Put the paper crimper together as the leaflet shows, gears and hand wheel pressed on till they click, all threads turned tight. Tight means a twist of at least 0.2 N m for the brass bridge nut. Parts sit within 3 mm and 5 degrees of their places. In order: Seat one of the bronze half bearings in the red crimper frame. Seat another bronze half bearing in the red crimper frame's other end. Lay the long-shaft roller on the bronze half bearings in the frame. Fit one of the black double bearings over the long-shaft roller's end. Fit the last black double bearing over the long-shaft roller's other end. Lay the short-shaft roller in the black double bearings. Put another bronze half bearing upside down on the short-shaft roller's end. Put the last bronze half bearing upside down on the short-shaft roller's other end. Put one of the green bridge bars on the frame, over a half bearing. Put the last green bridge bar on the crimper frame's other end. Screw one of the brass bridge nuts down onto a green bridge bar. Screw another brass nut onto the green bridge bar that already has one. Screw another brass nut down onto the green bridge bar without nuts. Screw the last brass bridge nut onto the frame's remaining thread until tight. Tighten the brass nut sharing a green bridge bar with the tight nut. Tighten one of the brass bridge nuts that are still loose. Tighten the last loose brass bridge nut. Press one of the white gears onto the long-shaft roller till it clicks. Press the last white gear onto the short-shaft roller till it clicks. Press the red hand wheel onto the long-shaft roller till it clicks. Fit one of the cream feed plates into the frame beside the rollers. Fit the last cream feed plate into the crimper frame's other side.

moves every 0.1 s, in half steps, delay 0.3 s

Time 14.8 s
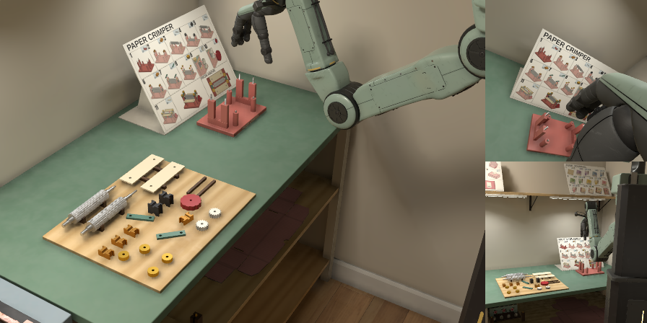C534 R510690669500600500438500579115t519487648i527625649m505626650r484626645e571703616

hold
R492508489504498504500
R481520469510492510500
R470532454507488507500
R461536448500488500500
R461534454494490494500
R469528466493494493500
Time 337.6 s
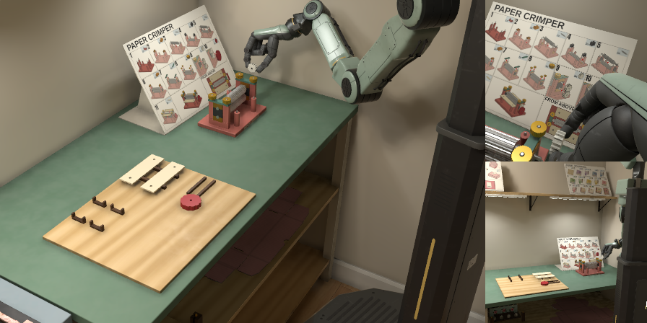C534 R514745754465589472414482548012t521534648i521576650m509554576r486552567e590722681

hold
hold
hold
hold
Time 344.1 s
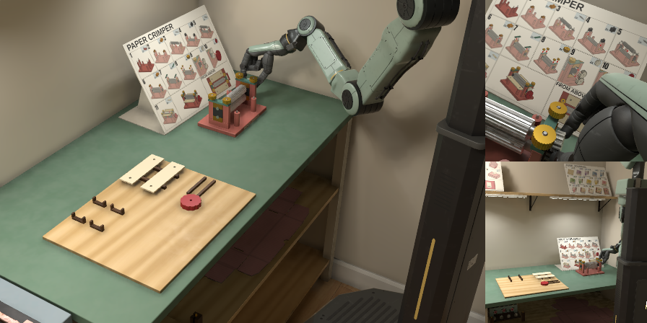C534 R511754748468593480414480546012t520535648i521576650m509554576r486552567e590727672

Rt501499500i500500499
R500500500t501497500i500502500
Rt500493500i499507499m500500502r500498504
Ri499508500m500499507r500497507
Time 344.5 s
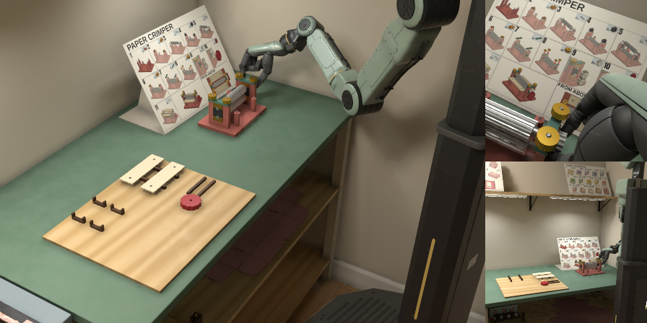C534 R511754748469593479413481546015t519533648i520579650m509554576r486552567e590727672

Rt499496500i499505500r500497508
Rt500499500m499500507r500499507
Ri500499500m499500507r500500506
R501500501496500504500t500504500i500496500m499499507
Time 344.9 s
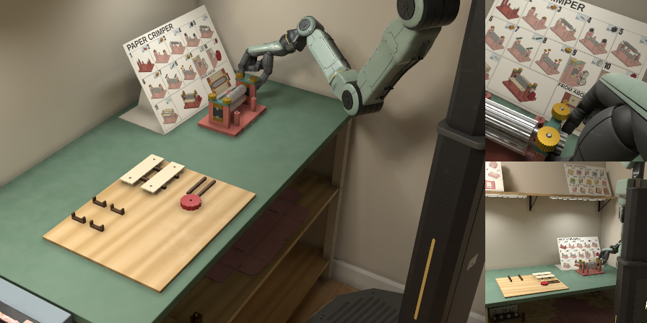C534 R511754747469593479413481546024t519527648i520586650m509554580r486549572e590727672

R501502504486500508500t500508500i501493500m500499505
R503502506486500508500t500511500i501490500
R503500503493502504500t500499500i500498499
Rt500503500i500495499m500500499r500500499
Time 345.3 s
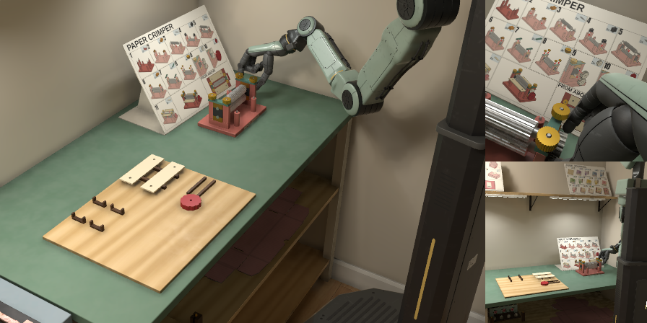C534 R511754748467591477414481547022t519528648i520585650m508553588r486549579e590726674

R499498499500500500500t501508497i502490497m500500496r500500497
Rt501516496i502484496r500500496
Rm500500496
Ri502485496m500500496r500500497
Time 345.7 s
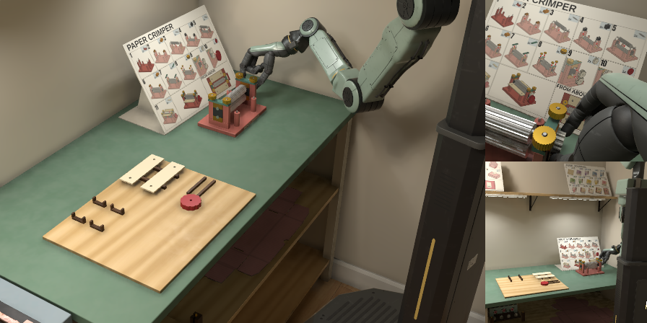C534 R511754748464589472415481549015t519532648i520580650m508552589r486549579e591726674

Rm500500496r500500497
Rt501514496i502486496m500500496r500501497
Rt502521494i503480494m500500496r500501497
R497500497499498501500t503523493i504478493m500500496r500501497
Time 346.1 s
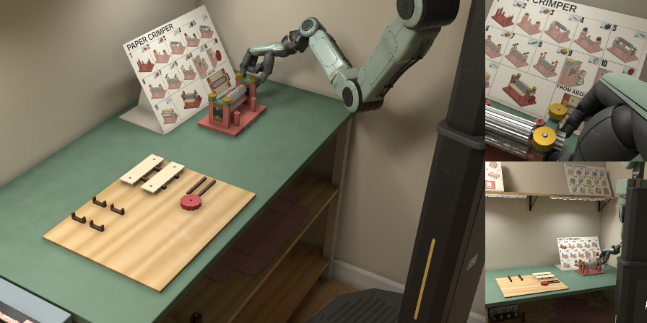C534 R511754748464589472415481548011t519534648i521577649m508553584r486549574e591726675

R496498496t502523493i504477492m500500497r500501497
Rt503524493m500501497r500501497
hold
R499500496i504477492m500501498r500501498
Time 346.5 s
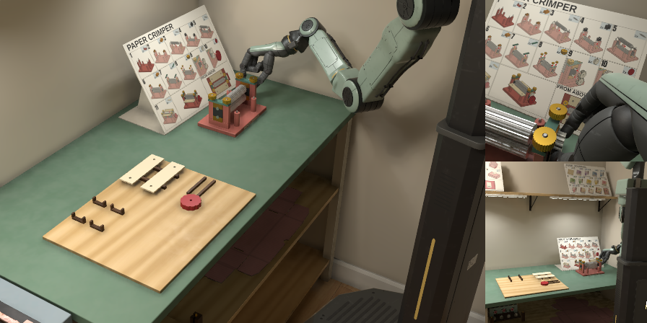C534 R511754748464589472415481548011t519535648i521577650m508553579r486550571e591725675

hold
R499500499
hold
R499498499
hold
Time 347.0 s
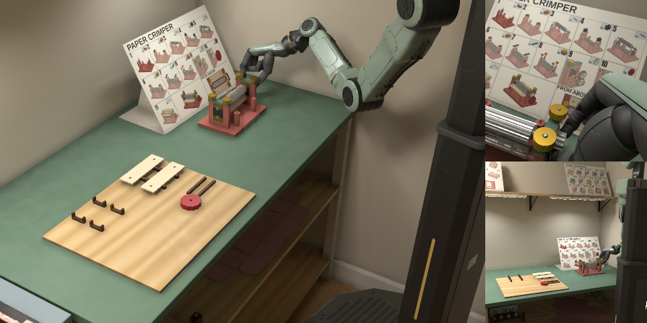C534 R511754748464589471414481548011t519535648i521576650m508554576r486551567e591725675

Rt502514496i502486496
R499500496499500501500t500503499i500498499
R497500494t500499500i500501500
hold
Rt501499500i501500500
Ri500501500
Rt501496500i499504500
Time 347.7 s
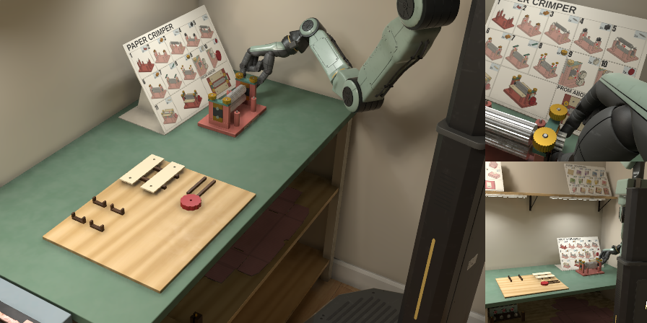C534 R511754748463588471415480548013t519534648i520578650m508554576r486551567e591725675

Rt501493500i499507500m500499506r500498505
Ri499506500m500498509r500497507
Rt500497500m500499510r500498509
Rm500500507r500499507
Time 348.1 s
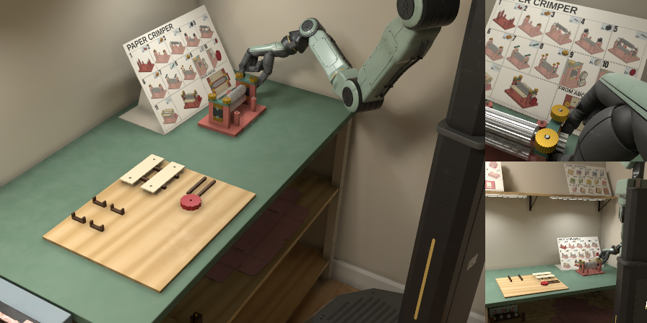C534 R510754747463588471415480548017t519531648i520581650m508554576r486551567e591725675

R501500501m500501505r500500505
hold
R501500501m500500502
Rr500500501
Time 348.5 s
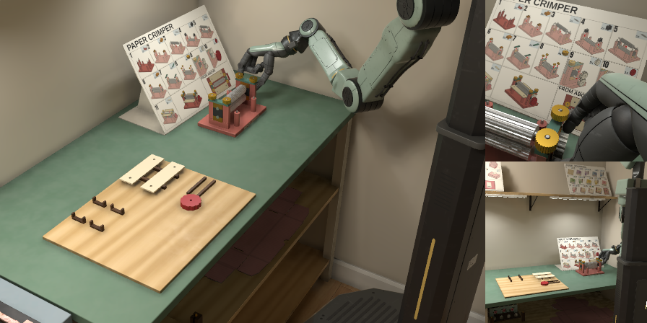C534 R510754747463588471415480548024t520526648i520586650m508552587r486548577e591725675

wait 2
Rt500504500i500496500
Rt500507500i501493500
Rt500510500i501490500
Rt500501500i500499500
